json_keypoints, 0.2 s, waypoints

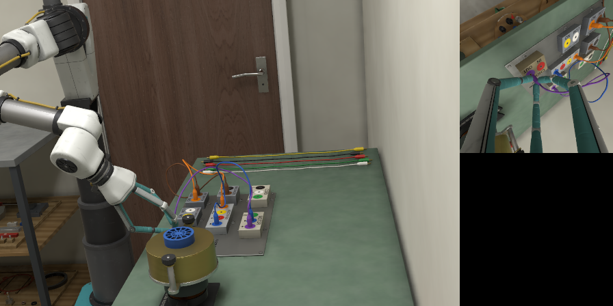R 321 -633 69, 58 27 -77, 70 32 64, 10, tips 0 -15 199, 9 5 198, -8 4 198. Base. Camera 517 -1955 664, -3 95 -31, 99 0 -11
{"arm": {"points": [251.4, -665.1, 160.9, 310.6, -637.9, 59.1, 331.9, -628.2, 78.6], "thumb": [0.0, -15.3, 199.3], "index": [8.6, 5.3, 198.2], "middle": [-8.3, 4.4, 198.3]}, "base": [0.0, 0.0, 0.000]}

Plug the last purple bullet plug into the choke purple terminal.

{"arm": {"points": [244.5, -656.2, 156.2, 310.8, -635.7, 57.8, 325.5, -631.2, 70.6], "index": [-2.5, 1.0, 194.3], "middle": [3.6, 0.6, 194.3]}, "base": [-0.1, 0.1, 0.000]}
